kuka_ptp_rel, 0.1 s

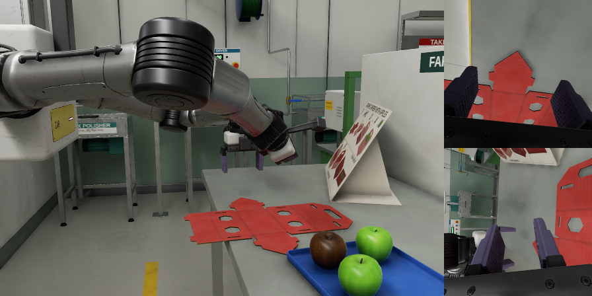R joints 97 39 -115 100 44 -4 -71, 620 -74 1038, 52 75 -41, 22 -58 -78, 40. L joints 67 28 -69 94 70 -100 -26, 547 117 951, 0 0 -100, 100 5 0, 94. Torso joints 344. Base. Camera 336 -967 1209, 14 97 -18, 99 -14 -2

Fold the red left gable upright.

R: PTP_REL {A1 -0.95, A2 -1.06, A3 0.52, A4 -2.95, A5 -1.93, A6 3.38, A7 -1.63}
